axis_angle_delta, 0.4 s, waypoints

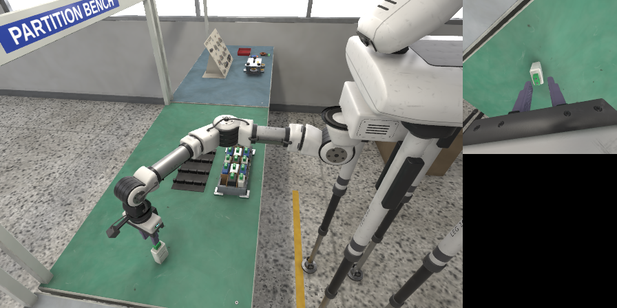R 802 294 129, 0 -1 -100, 94 -34 0, 31. Base. Camera 459 695 852, 14 -75 -64, -99 -16 -2

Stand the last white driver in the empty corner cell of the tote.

position: -0.9 -0.3 -1.5; rotation: 0.29 -0.96 -0.01 0.1
base: 0.0 0.0 0.0
